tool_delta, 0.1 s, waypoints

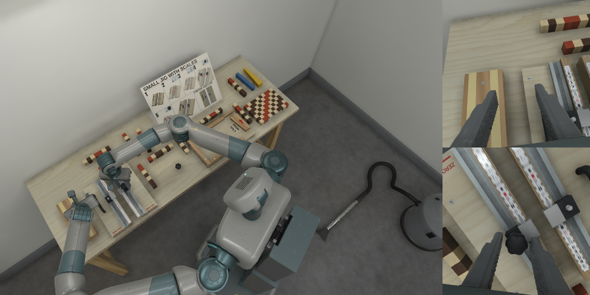R -443 1399 534, 0 100 0, -100 0 3, 41. L -605 1340 439, -40 77 50, 77 -1 63, 56. Base. Camera 1472, 2 88 47, 100 -2 0

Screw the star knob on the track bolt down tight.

R501501499501500422500 L500500500500500500500 B500501500
